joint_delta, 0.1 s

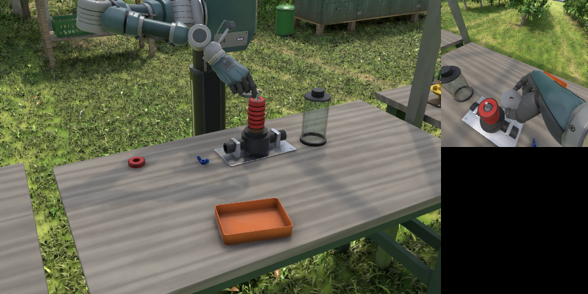R joints 114 65 -119 135 -114 37 -102, 430 -60 239, -11 47 -88, 97 23 0, 28, tips 15 16 124, 15 74 125, 6 44 64, -10 41 57, -21 41 52. Torso joints 674. Base. Camera 1605 -613 738, -82 32 -47, 37 93 -1

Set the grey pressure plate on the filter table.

R436519493474397493561485t501517497i502484497m500500499r499501499l500500500 B500500500
